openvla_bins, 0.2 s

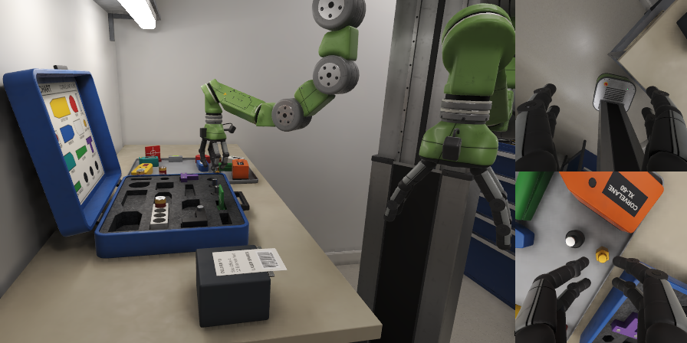R -158 -25 1262, -3 97 26, 65 22 -73, 34, tips 18 -25 147, 18 25 147, -18 25 146, -18 -25 146. L 278 75 523, -3 97 26, -80 -17 57, 126, tips 18 74 147, 18 -74 147, -18 -74 147, -18 74 147. Base. Camera 1225, 3 -97 -26

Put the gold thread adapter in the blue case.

128 134 128 128 126 127 68 128 128 128 128 128 128 128 128 128 128 128 128 128 128 128 128 128 128 255 128 128 128 128 128 128 128 128 128 128 128 128 128 128 128
